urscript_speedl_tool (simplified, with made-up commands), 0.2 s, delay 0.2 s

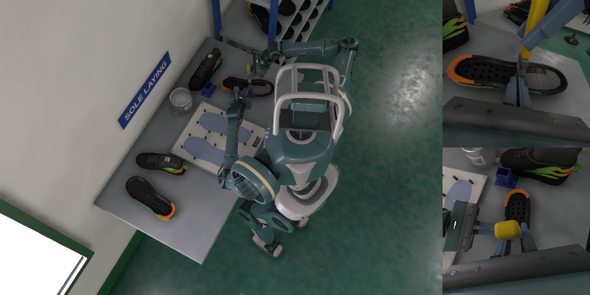R 30 1612 1137, -56 83 0, -1 -1 100, 21. L 16 1682 1092, 26 44 86, 96 1 -30, 2. Base. Camera 1715, -5 90 43, 100 6 0

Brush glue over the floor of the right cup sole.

right: speedl(in_tool([0.099, -0.009, -0.081, 0.00, 0.00, 0.00]), a=5)
right: rq_move(255)
left: speedl(in_tool([0.000, 0.000, 0.000, 0.00, 0.00, 0.00]), a=5)
left: rq_move(241)
set_base([0.000, 0.000, 0.00])
